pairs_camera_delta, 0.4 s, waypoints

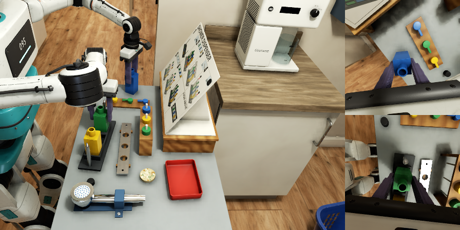R -274 7 1065, -10 75 65, 99 11 2, 56. L -192 -173 1304, -10 75 65, -36 58 -73, 46. Base. Camera 1638, 10 -75 -65

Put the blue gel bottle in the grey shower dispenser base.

R: position x=+6 y=-43 z=-42 rotation rx=+0.0 ry=-0.7 rz=-0.4 | L: position x=+2 y=-36 z=-55 rotation rx=+0.8 ry=-4.9 rz=-4.4 grip=-10 | base forward=+0 left=+0 turn_left=+0.0
